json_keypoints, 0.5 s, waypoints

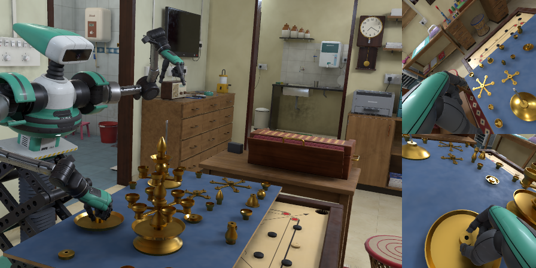R 536 -236 56, -26 26 -93, 71 71 0, 9, tips 15 31 124, 15 66 125, 7 43 67, -10 40 60, -21 40 54. L 442 321 458, 0 0 -100, -100 0 0, 72, tips 15 12 123, 16 -106 124, 6 -43 74, -10 -40 66, -21 -39 60. Base. Camera 1362 -1150 581, -45 87 -20, 88 47 6
{"right": {"points": [567.1, -267.5, 167.6, 526.3, -246.3, 55.8, 546.5, -226.2, 55.9], "thumb": [14.6, 31.4, 124.0], "index": [14.8, 66.3, 125.0], "middle": [6.6, 43.4, 67.3], "ring": [-9.8, 39.8, 59.5], "little": [-21.1, 39.5, 53.7]}, "left": {"points": [442.0, 321.2, 578.1, 396.1, 320.9, 458.2, 487.8, 320.9, 458.1], "thumb": [15.1, 12.3, 123.0], "index": [15.6, -105.5, 123.8], "middle": [5.9, -43.4, 74.1], "ring": [-9.9, -40.3, 66.2], "little": [-21.0, -39.0, 59.9]}, "base": [0.0, 0.0, 0.000]}

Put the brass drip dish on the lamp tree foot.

{"right": {"points": [542.0, -223.5, 239.5, 506.6, -196.1, 127.7, 521.9, -183.2, 127.8], "thumb": [18.2, 55.4, 114.4], "index": [19.3, 43.5, 116.2], "middle": [6.6, 43.4, 63.7], "ring": [-9.8, 40.9, 57.5], "little": [-21.3, 40.5, 51.2]}, "left": {"points": [441.1, 321.6, 578.4, 395.4, 321.3, 458.4, 487.0, 321.3, 458.5], "thumb": [15.0, 12.0, 123.1], "index": [15.7, -105.7, 124.2], "middle": [5.9, -43.4, 74.0], "ring": [-9.9, -40.4, 66.9], "little": [-21.6, -39.1, 60.2]}}
